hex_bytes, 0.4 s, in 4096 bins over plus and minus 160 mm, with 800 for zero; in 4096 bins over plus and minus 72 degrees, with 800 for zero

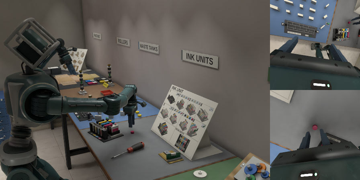R -45 644 1590, -1 100 0, -28 0 -96, 34. L -426 384 1885, 36 93 -1, 37 -16 -91, 110. Base. Camera 703, -1 27 96, 100 4 0

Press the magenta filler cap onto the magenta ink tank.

81580680280480880AB1F800800800800800800000800800800
